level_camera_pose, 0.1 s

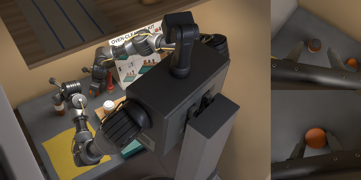R -217 1469 1207, -21 98 6, 25 0 97, 55. L -375 1338 1057, -46 80 38, 64 1 77, 66. Base. Camera 2306, 1 77 64, 100 -1 0
R446867552479598506525500597055 L406834514454580538564501577066 B500500500

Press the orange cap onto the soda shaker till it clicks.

R446865552479597506525500597044
